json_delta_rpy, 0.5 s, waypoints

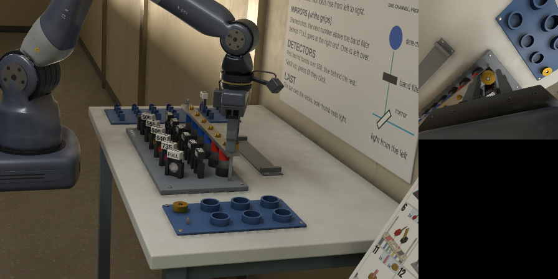R 467 -272 97, 0 0 -100, -40 -92 0, 37. Base. Camera 37 -1519 505, 28 91 -29, 96 -27 6

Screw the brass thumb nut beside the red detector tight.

{"arm": {"position": {"x": 0.5, "y": -0.2, "z": 1.8}, "rotation": {"roll": 0.1, "pitch": 0.1, "yaw": 47.5}}}
